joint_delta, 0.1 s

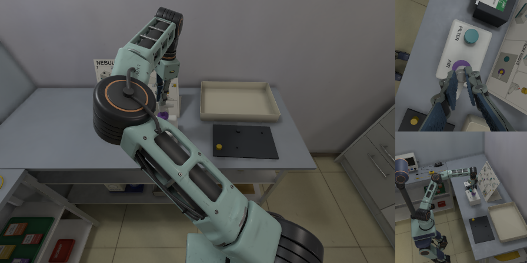R joints -61 64 -83 73 -104 -95 42, 563 297 241, -1 24 -97, 79 60 14, 16. Torso joints 405. Head 1 49. Camera -2 137 688, 66 1 -75, 2 -100 0

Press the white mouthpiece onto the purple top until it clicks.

R498503502504501504498484
